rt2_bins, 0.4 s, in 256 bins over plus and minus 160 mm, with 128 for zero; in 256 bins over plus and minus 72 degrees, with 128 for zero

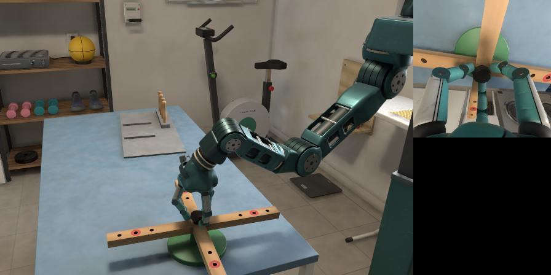R 176 577 99, 0 -1 -100, -64 -77 0, 35, tips 0 -26 152, 23 13 153, -22 13 152. Base. Camera -493 1038 673, 74 -54 -40, -58 -81 2

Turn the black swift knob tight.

0 128 129 128 128 128 127 227 128 132 126 123 125 125 133 126 125 128 128 128
